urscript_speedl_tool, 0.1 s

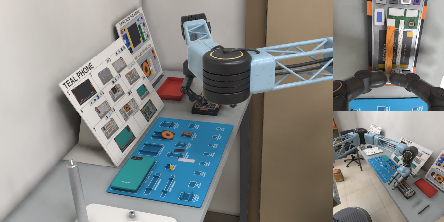R 85 722 1448, 8 100 -1, 94 -8 -32, 4, tips 0 -15 158, 30 114 165, 0 12 161, -30 114 165. Camera 759, -3 46 89, 100 7 0

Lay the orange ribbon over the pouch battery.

speedl(in_tool([-0.005, 0.008, 0.018, -0.07, -0.07, 0.00]), a=5)
rq_move(255)
set_thumb([0.000, 0.000, 0.000])
set_index([0.000, 0.011, -0.011])
set_middle([0.000, 0.000, 0.000])
set_ring([0.000, 0.000, 0.000])
